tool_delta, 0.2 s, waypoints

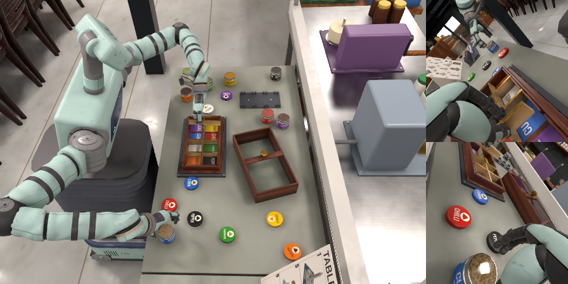R -207 1001 488, 0 100 0, 73 0 68, 67, tips 13 -1 105, 20 79 105, 5 79 105. L -108 993 943, 0 99 -10, 1 10 99, 0, tips 12 -33 104, 20 -43 105, 5 -45 104. Base. Camera 1873, -4 77 64, 100 5 0

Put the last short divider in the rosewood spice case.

R500500500500500500499t500500500i501500500m500500500 L505498508500500502500t505468481i494518491m499514491 B500500500
